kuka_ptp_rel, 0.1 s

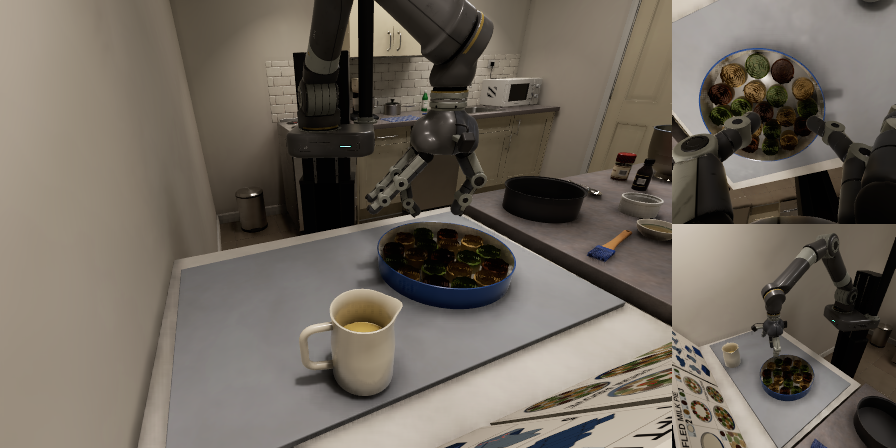R joints -20 38 12 85 -28 69 101, 607 290 198, 0 -1 -100, 7 -100 1, 57, tips 0 -41 176, 30 123 159, 0 39 178, -30 121 160. Torso joints 859. Base. Camera 1183 153 435, -90 -9 -43, -8 100 -4

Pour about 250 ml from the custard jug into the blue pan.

PTP_REL {A1 0.18, A2 0.80, A3 -1.17, A4 -1.59, A5 0.63, A6 0.47, A7 2.40}
GRIP(57.6)
